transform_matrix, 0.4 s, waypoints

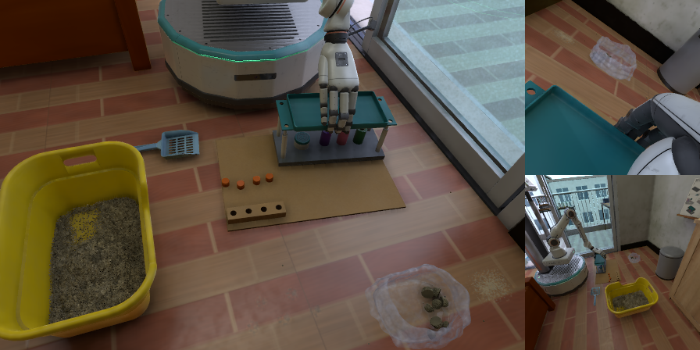R 498 227 182, 0 -1 -100, 100 -2 0, 136, tips 20 -20 173, 30 151 176, 6 148 178, -18 148 173, -40 142 148. Base. Camera 1289 -137 895, -61 11 -78, 14 99 4
matrix: 0.019 1.000 0.002 0.498 1.000 -0.019 -0.005 0.227 -0.005 0.003 -1.000 0.182; gripper: 0.136; thumb: 0.020 -0.020 0.173; index: 0.030 0.151 0.176; middle: 0.006 0.148 0.178; ring: -0.018 0.148 0.173; little: -0.040 0.142 0.148
base: 0.000 0.000 0.000

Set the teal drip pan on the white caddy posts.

matrix: 0.007 1.000 -0.003 0.495 1.000 -0.007 -0.002 0.228 -0.002 -0.003 -1.000 0.172; gripper: 0.132; thumb: 0.021 0.003 0.178; index: 0.029 0.136 0.180; middle: 0.006 0.143 0.178; ring: -0.017 0.144 0.174; little: -0.040 0.145 0.148
